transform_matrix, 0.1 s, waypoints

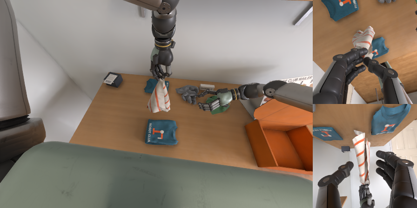R 500 -208 1062, -1 87 -50, -100 -1 1, 52, tips 0 -36 145, 23 34 147, 0 34 147, -23 34 147. L 514 33 1209, 0 -1 -100, -50 -87 0, 0, tips 0 5 143, 23 -3 145, 0 -11 147, -23 -4 145. Base. Head 7 57. Camera 125 7 1565, 53 7 -84, 13 -99 0
right matrix: -0.003 -1.000 -0.012 0.500 -0.500 -0.009 0.866 -0.208 -0.866 0.008 -0.500 1.062; gripper: 0.052; thumb: 0.000 -0.036 0.145; index: 0.023 0.034 0.147; middle: 0.000 0.034 0.147; ring: -0.023 0.034 0.147
left matrix: 0.867 -0.498 0.004 0.514 -0.498 -0.867 -0.006 0.033 0.006 0.003 -1.000 1.209; gripper: 0.000; thumb: 0.000 0.005 0.143; index: 0.023 -0.003 0.145; middle: 0.000 -0.011 0.147; ring: -0.023 -0.004 0.145
base: 0.000 0.000 0.000
head: 0.129 0.999

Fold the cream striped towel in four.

right matrix: -0.002 -1.000 -0.014 0.501 -0.503 -0.011 0.864 -0.209 -0.865 0.009 -0.502 1.062; index: 0.023 0.032 0.147; middle: 0.000 0.032 0.147; ring: -0.023 0.033 0.147
left gripper: 0.001; thumb: 0.000 0.001 0.141; middle: 0.000 -0.003 0.144
base: 0.000 -0.001 0.000
head: 0.130 0.998
